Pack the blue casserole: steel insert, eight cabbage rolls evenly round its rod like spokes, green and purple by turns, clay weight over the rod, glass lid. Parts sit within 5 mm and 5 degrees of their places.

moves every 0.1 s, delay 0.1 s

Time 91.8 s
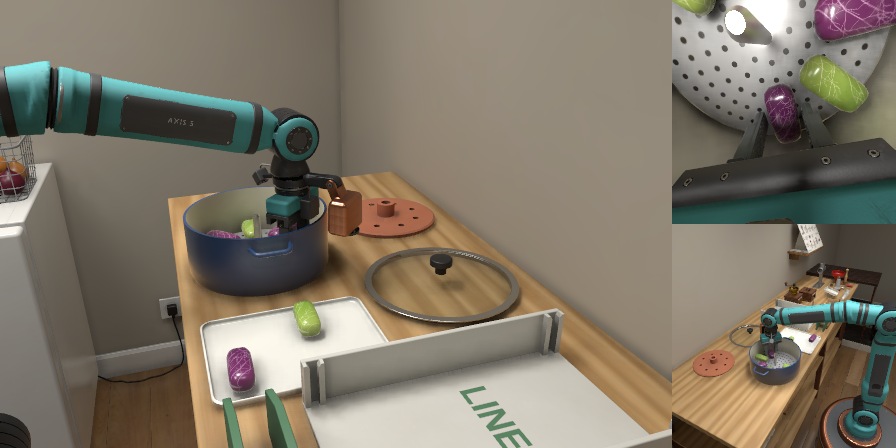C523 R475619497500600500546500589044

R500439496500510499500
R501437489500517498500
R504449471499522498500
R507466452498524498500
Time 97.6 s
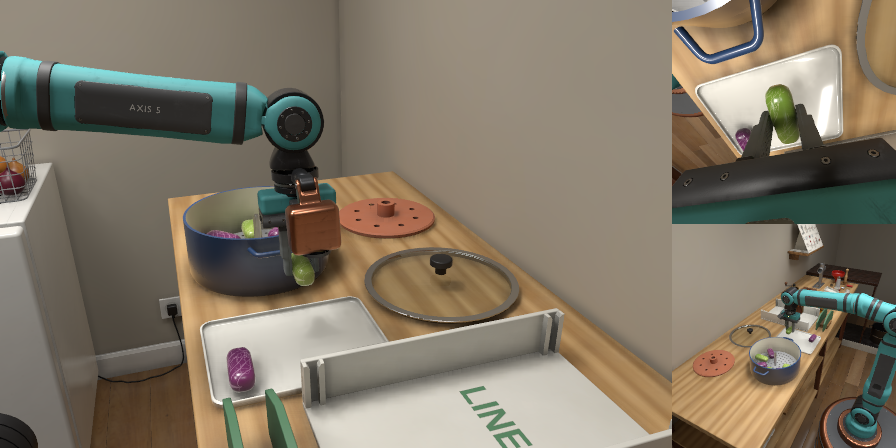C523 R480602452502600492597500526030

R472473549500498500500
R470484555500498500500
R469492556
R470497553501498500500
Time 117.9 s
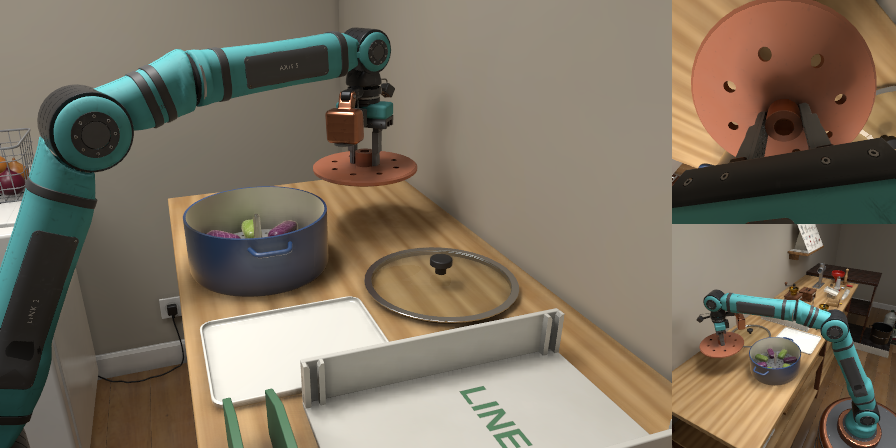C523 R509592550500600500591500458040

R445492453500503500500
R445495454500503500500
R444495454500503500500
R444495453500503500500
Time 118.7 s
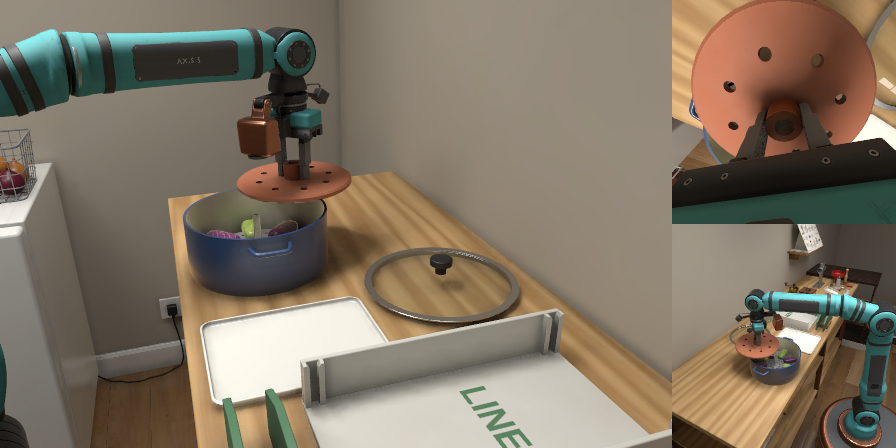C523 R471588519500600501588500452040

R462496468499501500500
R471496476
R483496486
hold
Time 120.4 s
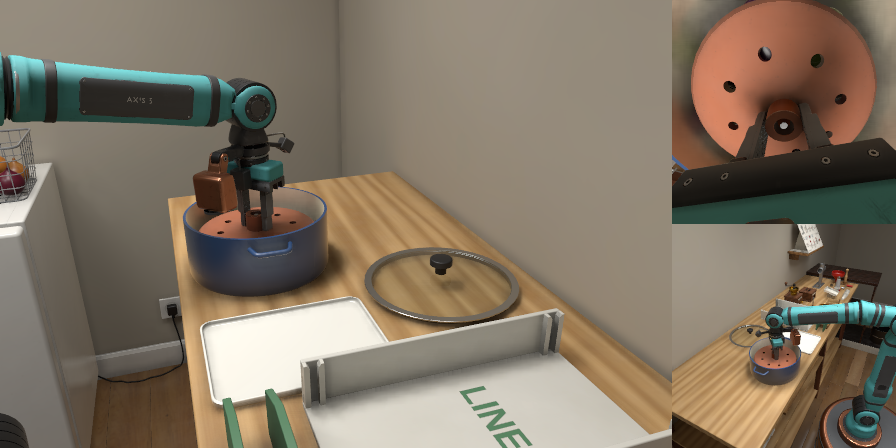C523 R456610506500600500586500450040

hold
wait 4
R499497500
hold
hold
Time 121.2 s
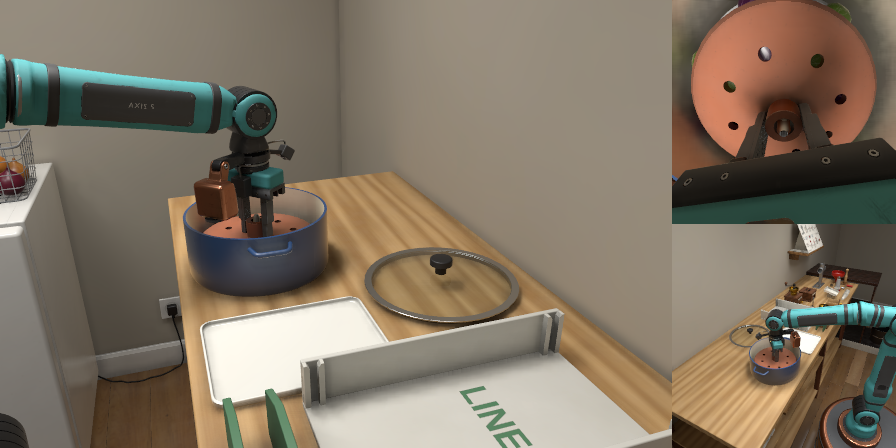C523 R456612506500600500586500450040

R500499500501500500524
hold
hold
hold
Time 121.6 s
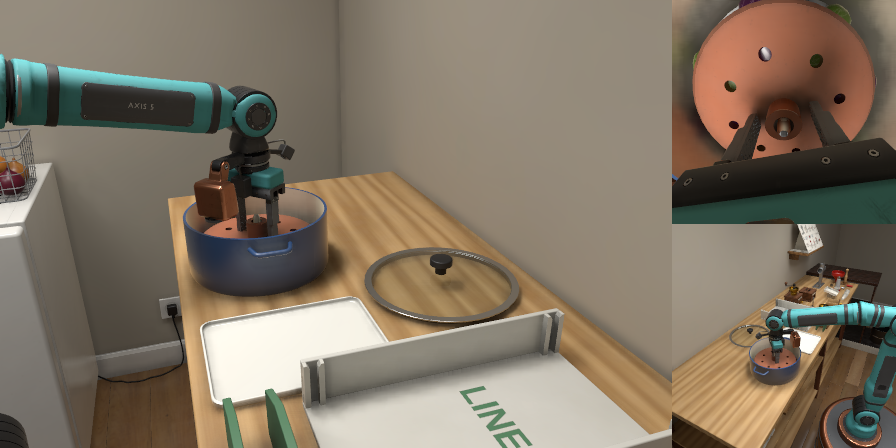C523 R456612506500600500586500450064

R499500499
hold
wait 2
R499492500
R499482500
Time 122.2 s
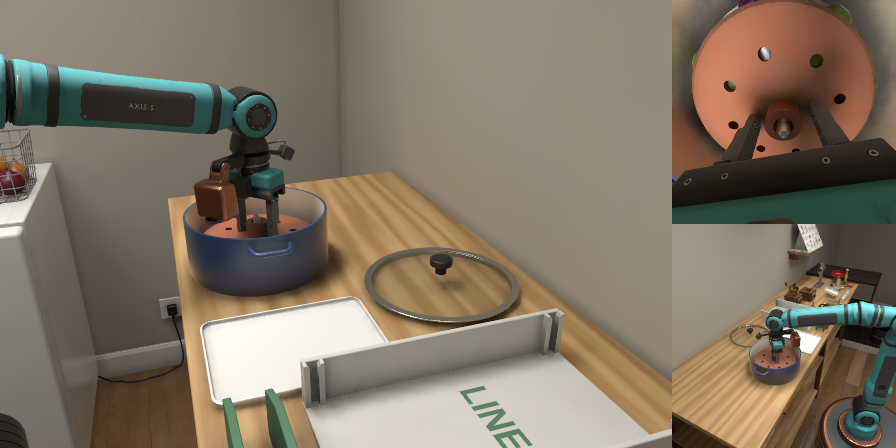C523 R456612506500600500586500450064

R500468499
R505458498
R520458493
R538465489
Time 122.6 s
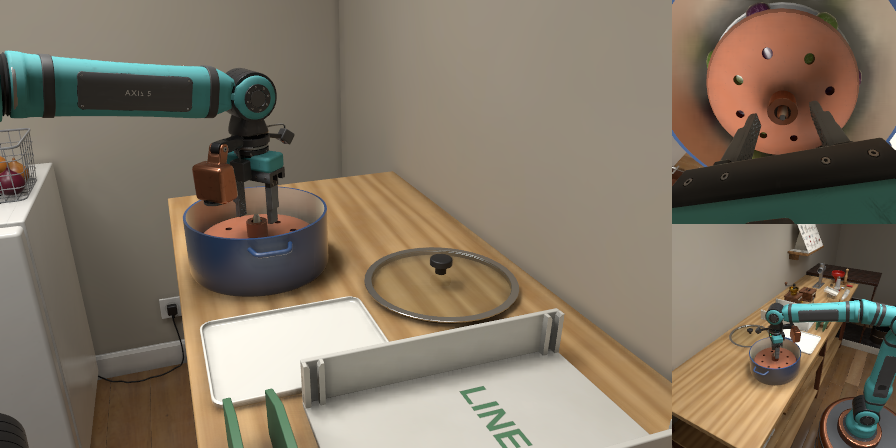C523 R457602506500600500586500450064

R553478485
R561488482
R564495481
R565498480
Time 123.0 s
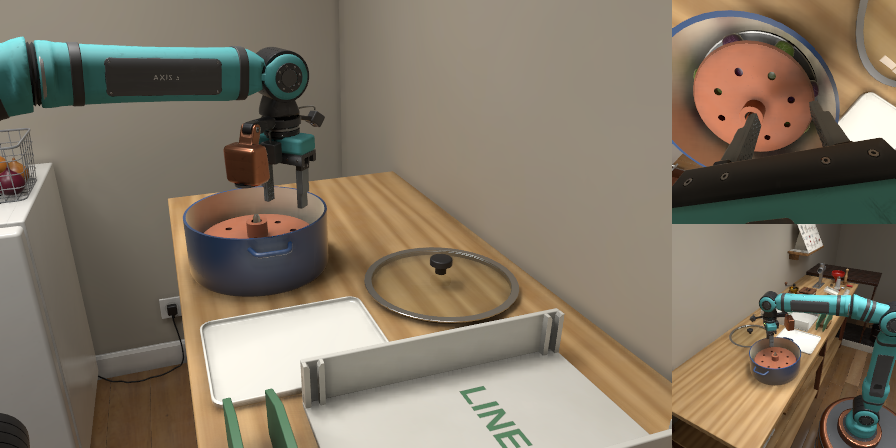C523 R473595501499600501586501450064

R566499481
R566499481
R565499481
R565499480
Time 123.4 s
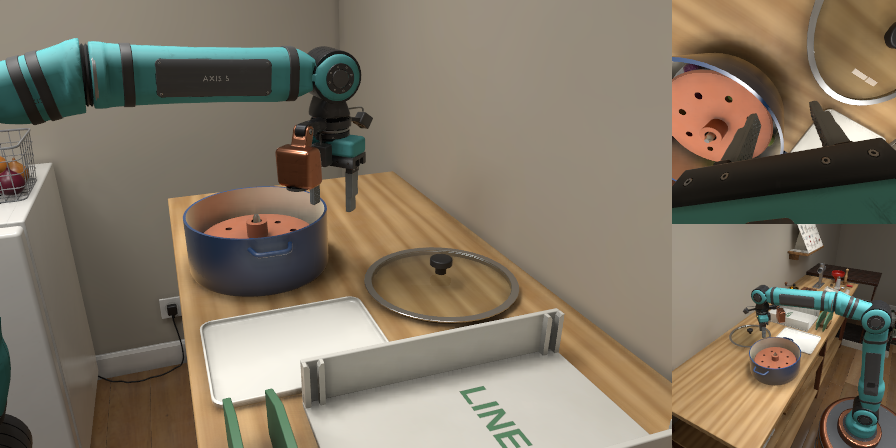C523 R495595495499600501586501450064

R564500481
R565500481
R565499481
R564500481
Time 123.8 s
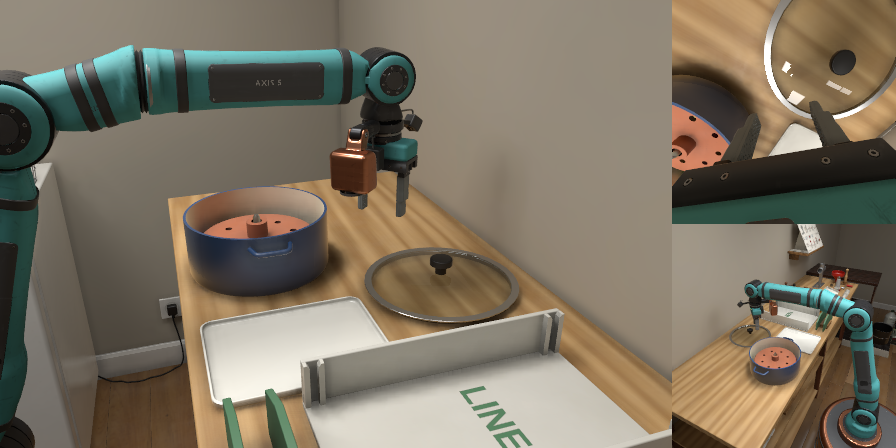C523 R517595489499600501586501450064

R561506482
R555515484
R539529489
R521539494
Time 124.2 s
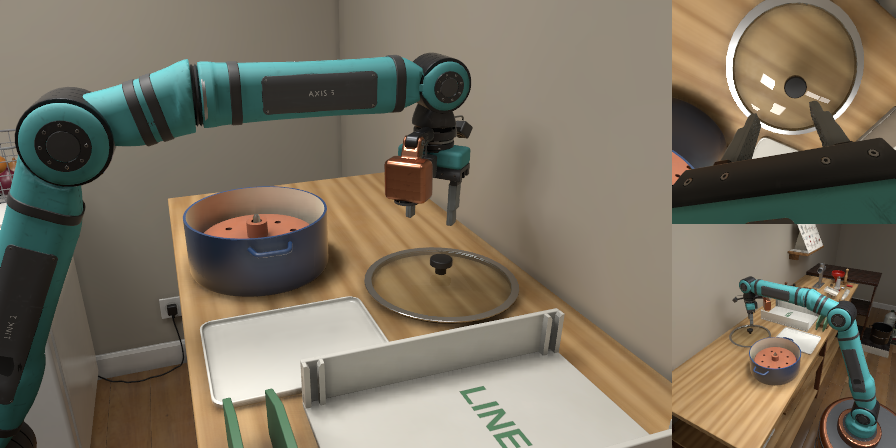C523 R537598483499600501586501450064

R507538498
R500530500
R499518500
hold
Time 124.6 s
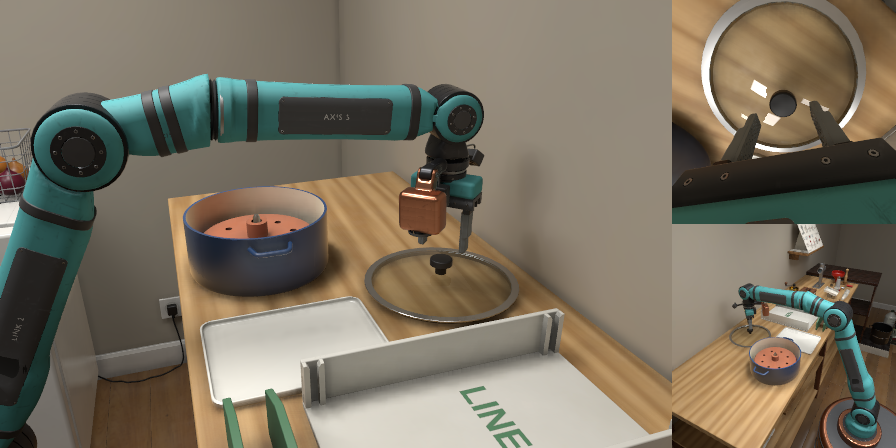C523 R541610482500600501586501450064

R498502500
hold
hold
hold
hold
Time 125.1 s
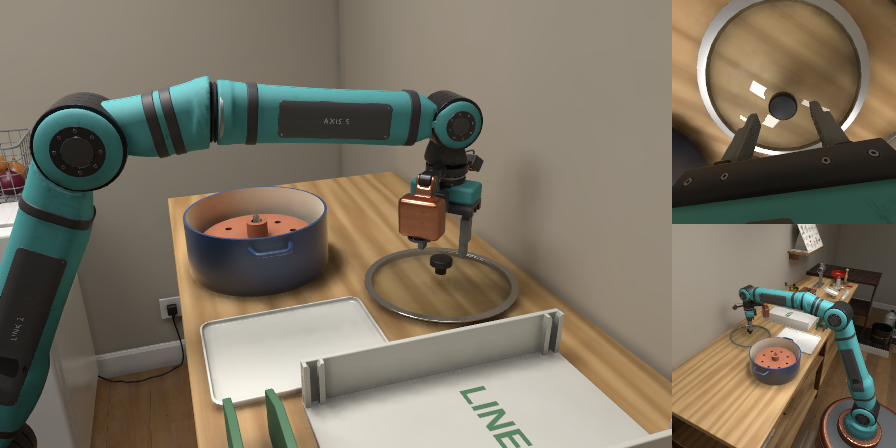C523 R540612482500600501586500450064

R499498501
R499498502
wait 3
R498504500
R498510501
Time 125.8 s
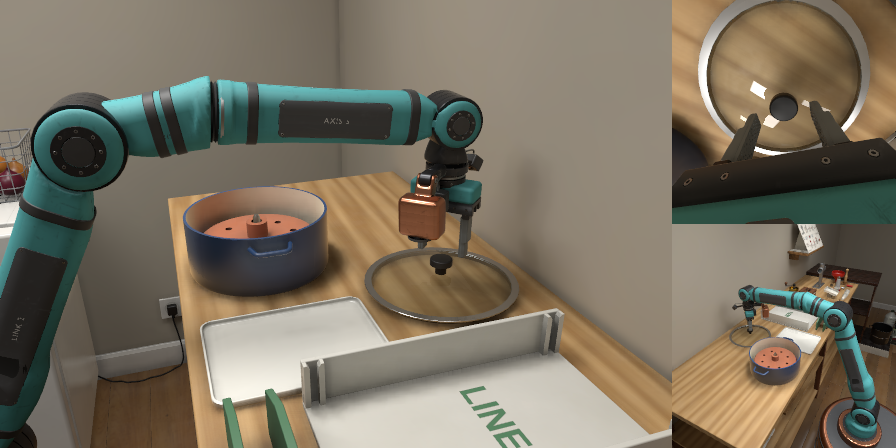C523 R541611482500600500586500450064

R498516501
R498518501
R498517501
R498513500
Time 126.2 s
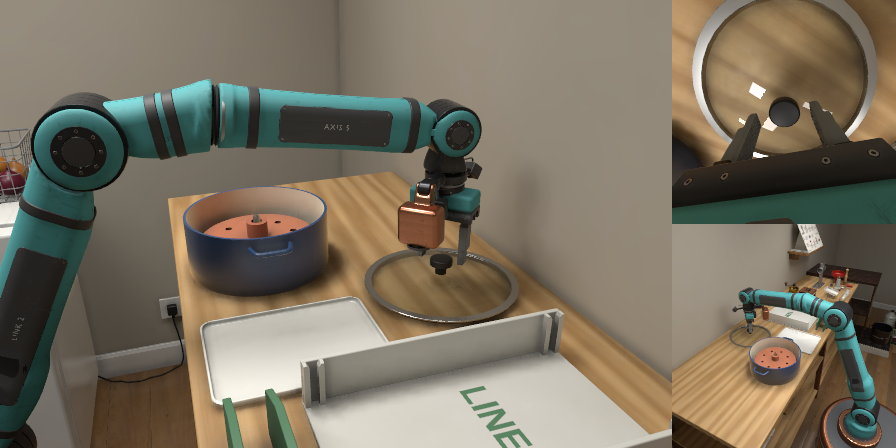C523 R540616482500600501586500450064

R498508500
hold
hold
hold
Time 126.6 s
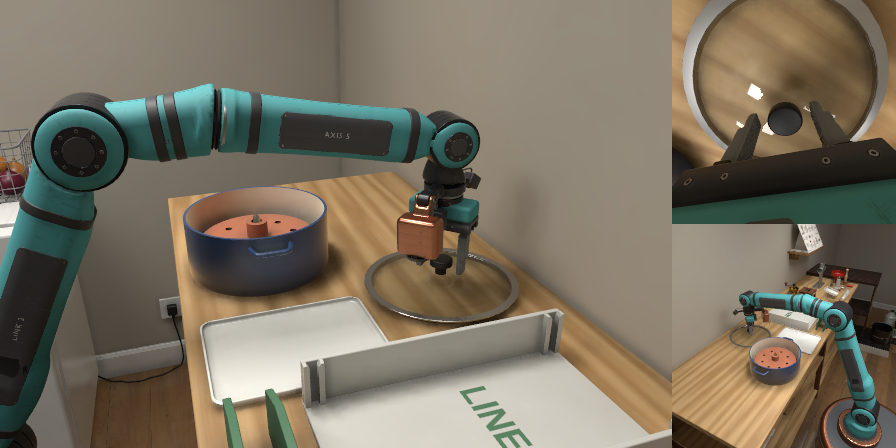C523 R540620482500600501586500450064

R499498501499500500460
R499498501499500500460
R499498501500500500460
R499498500500500500490
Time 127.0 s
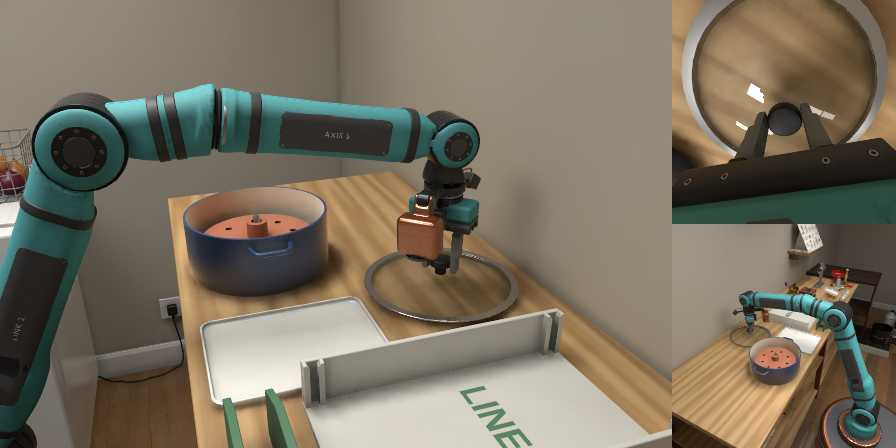C523 R540620483500600500586500450039

R499498500500500500490
R499498500500500500490
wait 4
R499491500
R499482500
R498467500
R498453501
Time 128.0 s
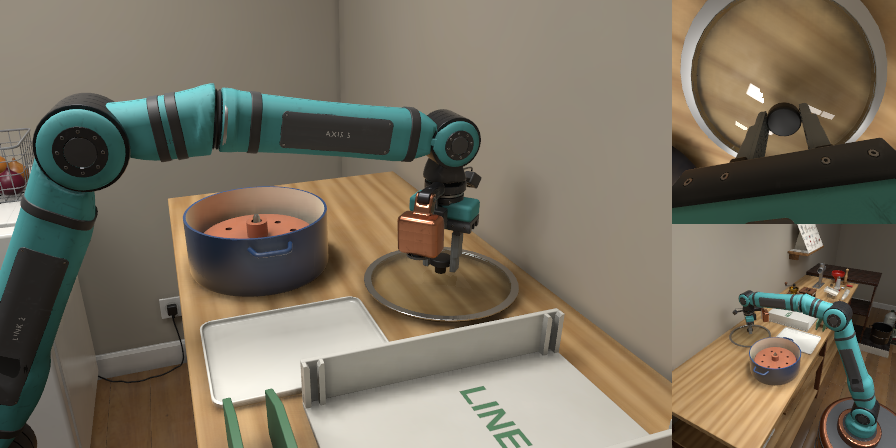C523 R540619482499600500586500450039

R496440501
R494434502
R483435505
R470442508
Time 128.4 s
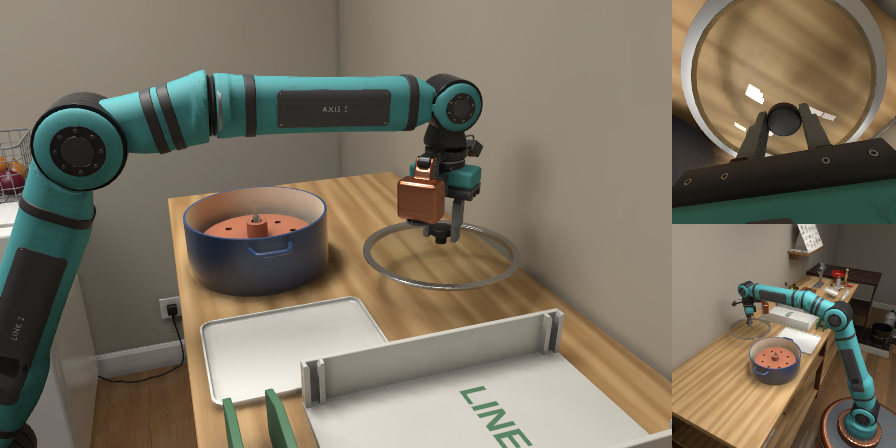C523 R540602483499600500586500450039

R454455513
R443468515
R437482518
R435490518
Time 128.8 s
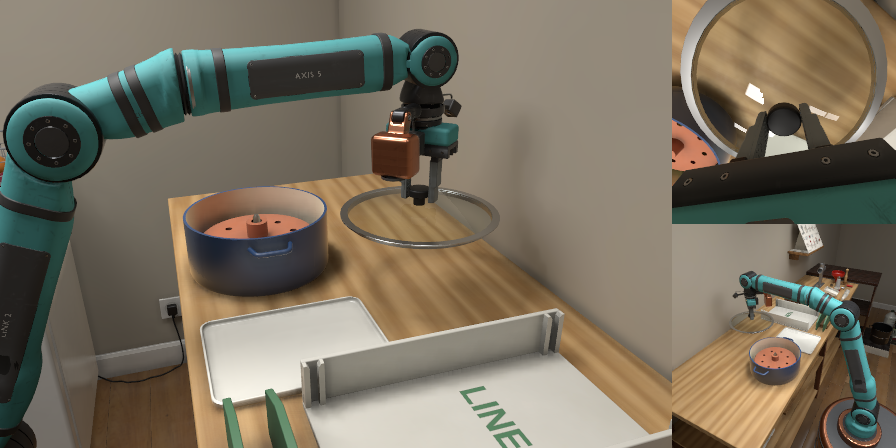C523 R528587486500600500586500449039

R434495518
R433496518
R432497518
R432497518
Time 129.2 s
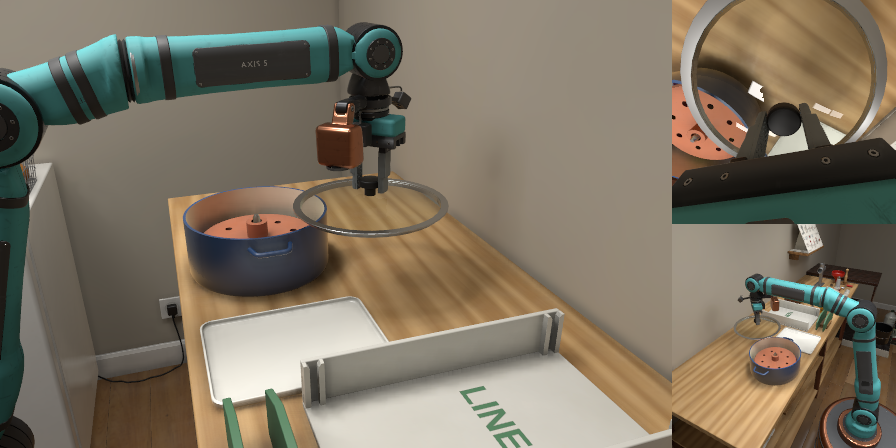C523 R506585492500600500586500449039

R433497518
R433496518
R433497518
R434497518
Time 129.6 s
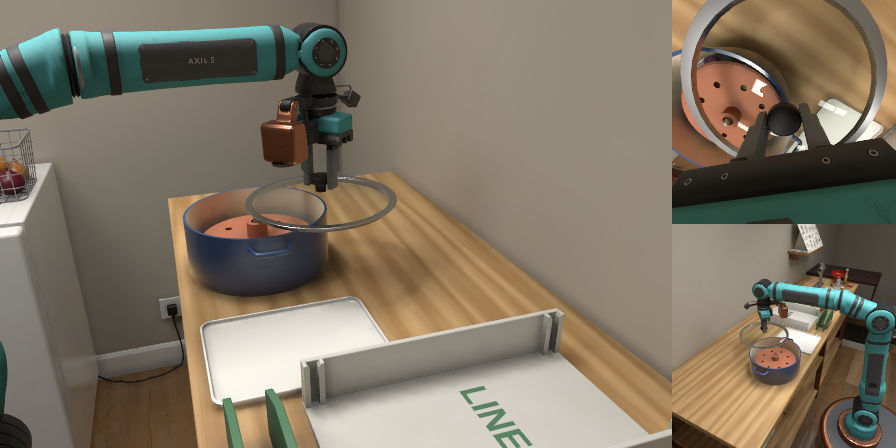C523 R485585498500600500586500449039

R438497517
R444497515
R455497512
R466497509
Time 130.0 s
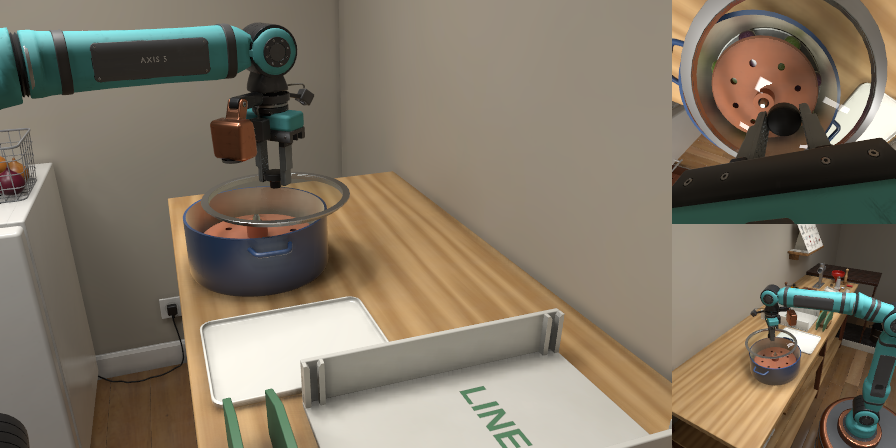C523 R464585504500600500586500449039

R480497505
hold
hold
hold
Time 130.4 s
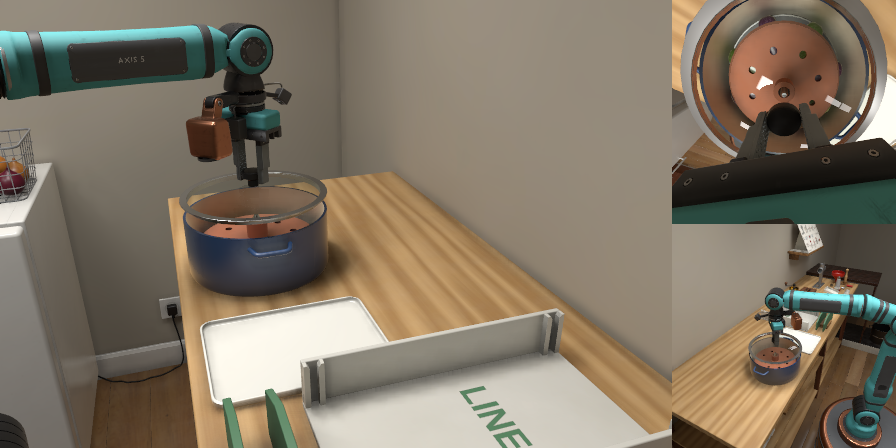C523 R456585506500600500586500450039

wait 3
R499497499
hold
hold
R500503499
R500508499
R501514499
R500516499
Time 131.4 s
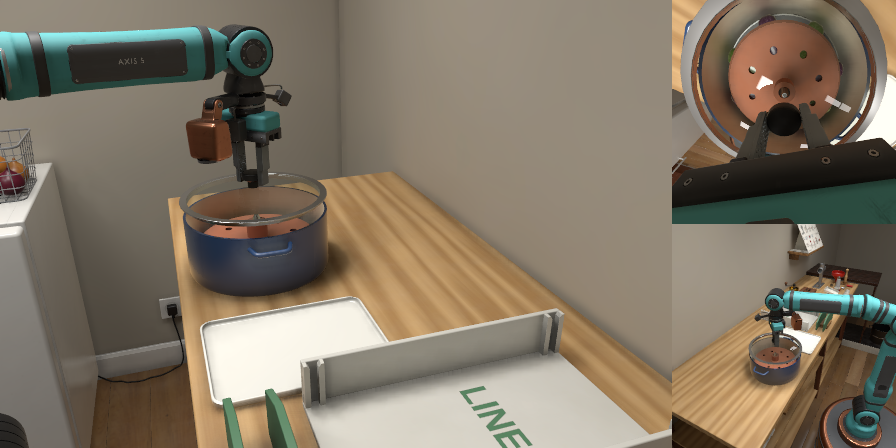C523 R456587506500600500586500450039

R500514499
R499511499
R499506499
hold
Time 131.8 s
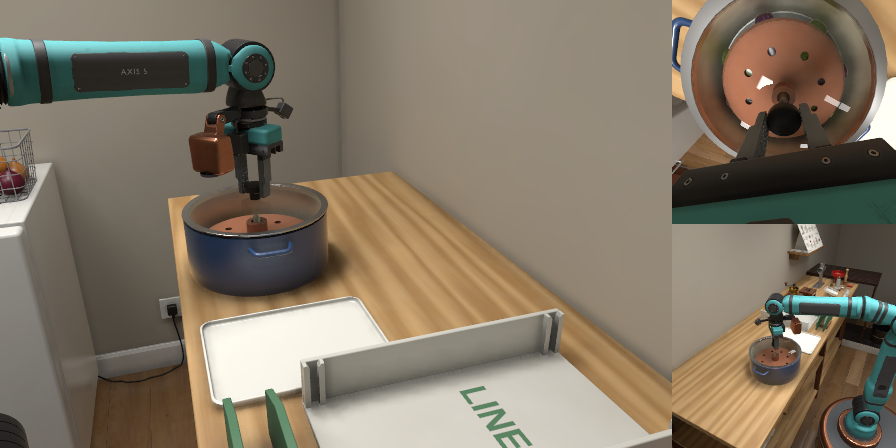C523 R456592506500600500586500450039

hold
hold
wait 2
R499500500500500500524
hold
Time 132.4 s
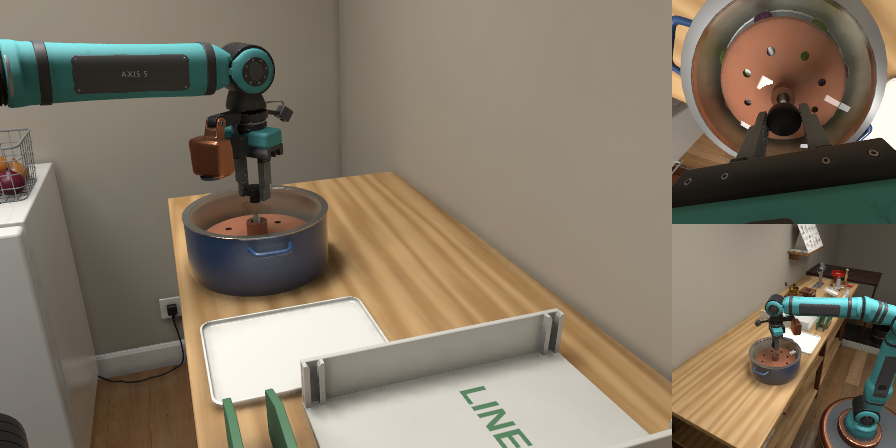C523 R456593506500600500586500450041

hold
hold
R499499499
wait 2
R499492499
R499483499
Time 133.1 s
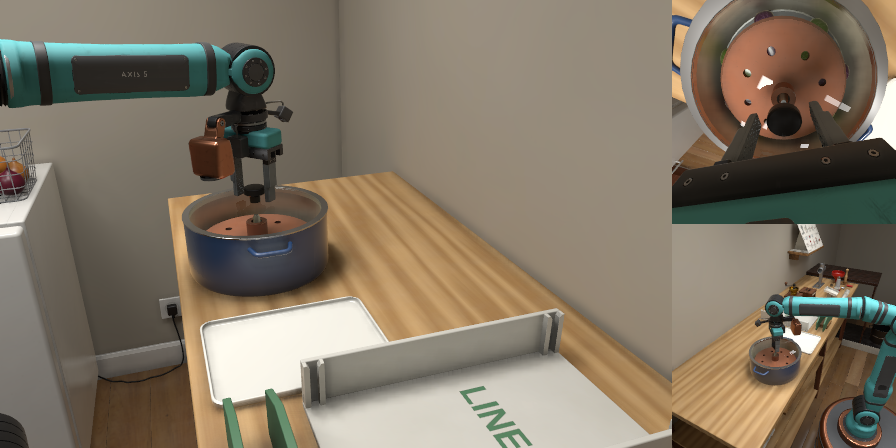C523 R456593506500600500586500450063

R499470499
R498459499500500499540
R495450497500500499540
R489444493500500500540
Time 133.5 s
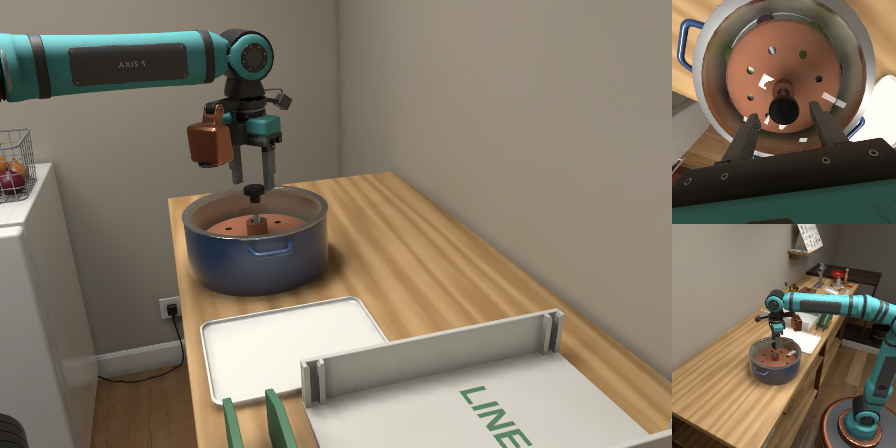C523 R456586506500600500586500450063

R478446485500500500526
R468452478
R461464474
R460476473
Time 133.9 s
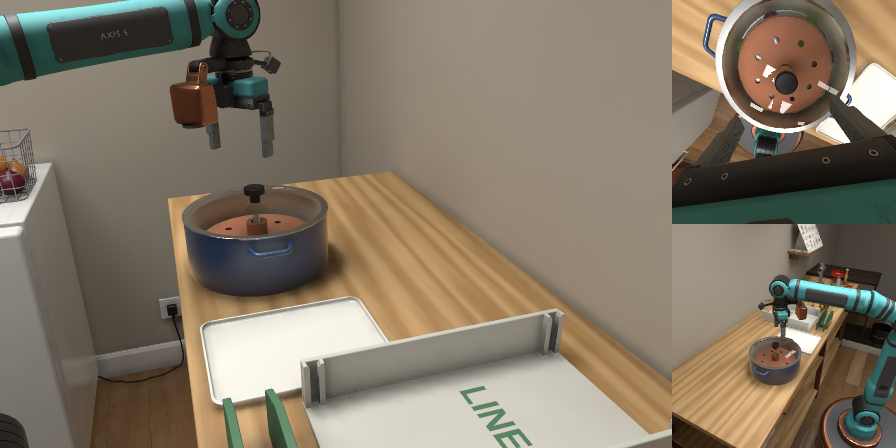C523 R450569502500600500586500450110

R466486477
R475492483
R485495490
R492498495
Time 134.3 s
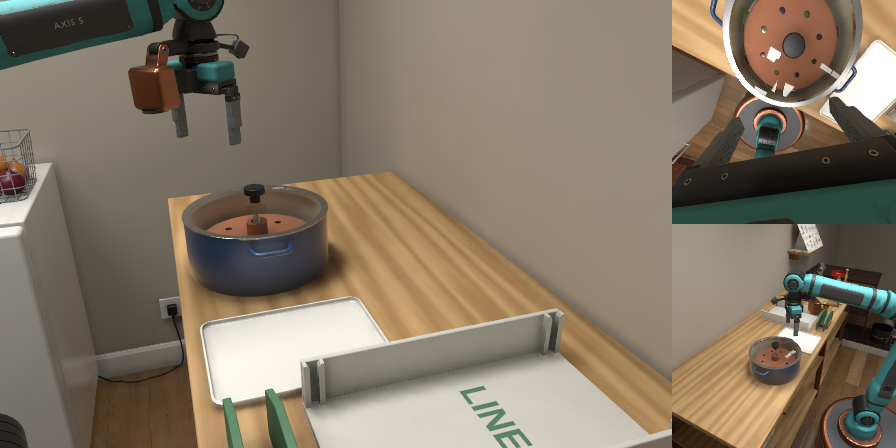C523 R440563495501600500586499450110

hold
hold
hold
hold
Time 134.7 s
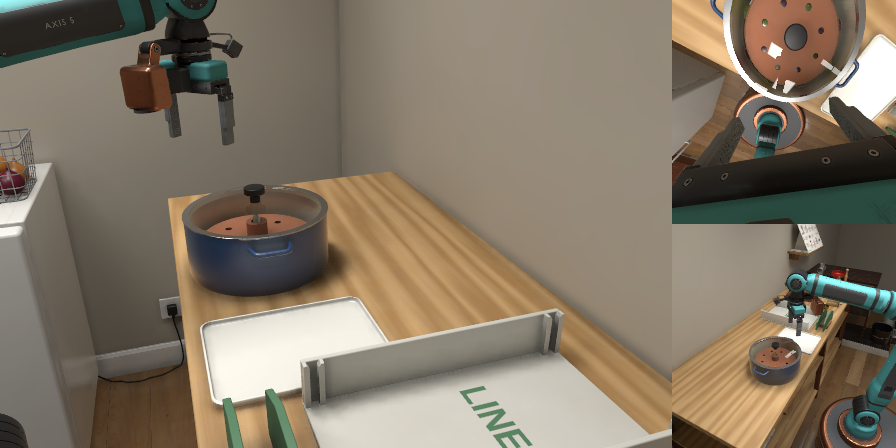C523 R437562494500600500586500450110

hold
hold
hold
hold
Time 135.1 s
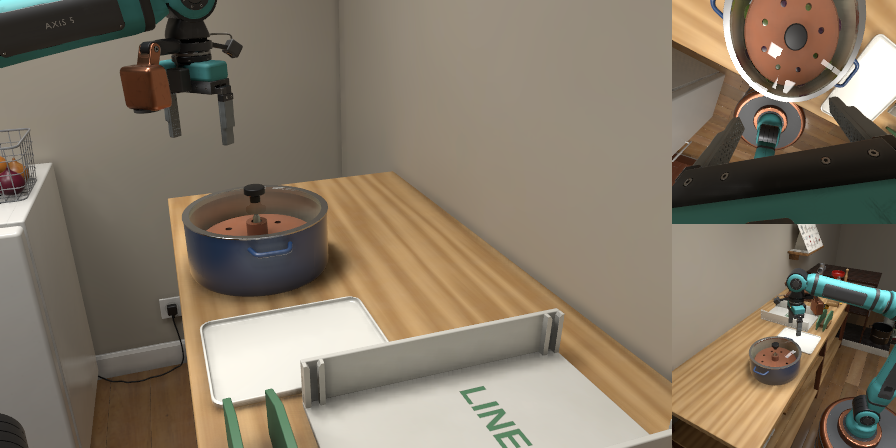C523 R437562494500600500586500450110

hold
hold
hold
hold
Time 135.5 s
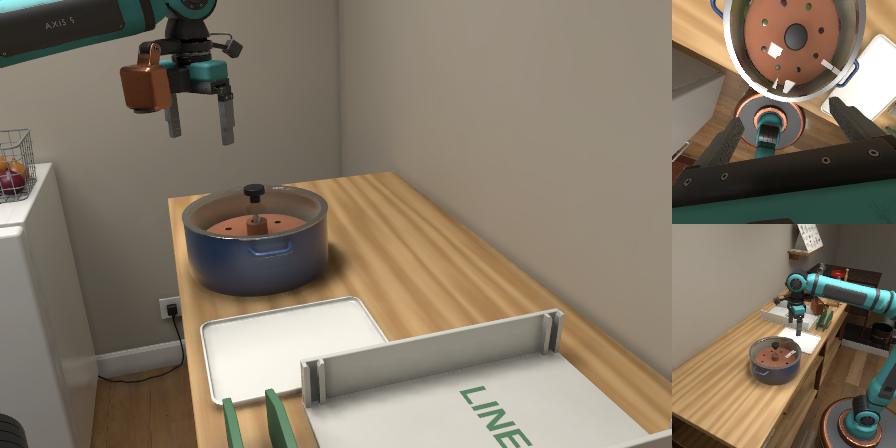C523 R437562494500600500586500450110

done
